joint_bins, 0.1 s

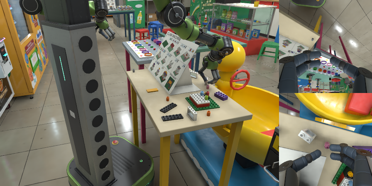R joints 28 17 50 38 -83 62, 486 -364 39, 0 0 -100, -19 -98 0, 19, tips 0 -18 129, 12 18 131, -12 18 130. L joints -31 -43 133 -48 -94 -51, 272 240 243, 42 3 -91, -1 100 4, 20, tips 0 19 130, 12 -18 131, -12 -18 131. Torso joints 778. Base. Camera -543 -845 542, 62 63 -46, 70 -71 -3

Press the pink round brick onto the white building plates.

128 133 115 129 135 122 39 128 128 128 128 128 128 128 128 128 128 128 128 128 128 128 41 128 128 128 128 128 128 128 128 128 128 128 128 128
